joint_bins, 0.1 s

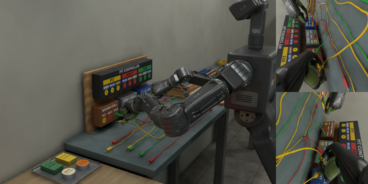R joints 49 27 -60 110 17 -71 -9, 547 -58 116, 62 -32 -72, 46 89 0, 3, tips 18 34 106, 19 59 108, 6 45 63, -10 43 56, -22 42 51. L joints 43 61 -57 111 36 -38 -22, 548 255 84, 65 29 -70, -42 91 0, 3, tips 17 -34 106, 19 -59 108, 7 -45 63, -10 -43 56, -22 -42 51. Torso joints 468. Base. Camera -276 1438 653, 50 -82 -28, -85 -52 0

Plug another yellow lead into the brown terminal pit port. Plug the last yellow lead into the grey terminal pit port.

132 120 123 112 135 144 116 0 128 129 128 128 127 128 128 128 128 128 128 128 128 128 128 141 124 115 113 160 140 93 0 128 128 128 128 128 128 128 128 128 128 128 128 128 128 128 128 128 128 128
